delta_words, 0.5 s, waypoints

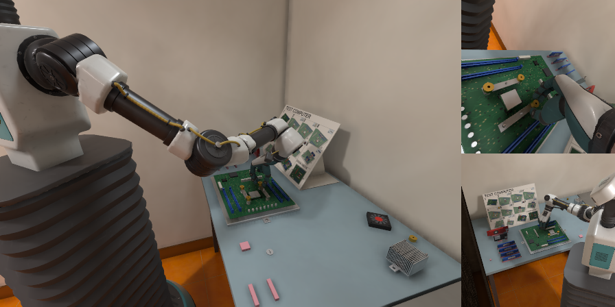R 93 453 726, -3 100 2, -74 -3 67, 20, tips 15 29 124, 24 64 125, 6 65 126, -10 40 66, -21 39 60. Base. Camera 510, -2 41 91, 100 6 0

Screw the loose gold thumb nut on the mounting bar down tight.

R left 1 near 1 tipaway 0 close 2t500503500i500498500m500497500r500500500l499500499
